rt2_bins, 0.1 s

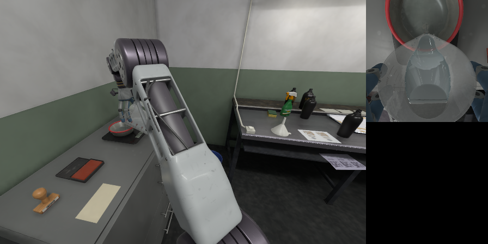R 945 -222 146, -11 -6 -99, 47 -88 0, 111, tips 18 -64 147, 18 63 146, -18 60 147, -18 -60 147. Base. Camera 299 120 466, 57 -67 -48, -76 -65 0

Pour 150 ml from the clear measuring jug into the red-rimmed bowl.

0 129 128 128 126 129 128 61 128 128 128 128 128 128 128 128 128 128 128 128 128 128 128
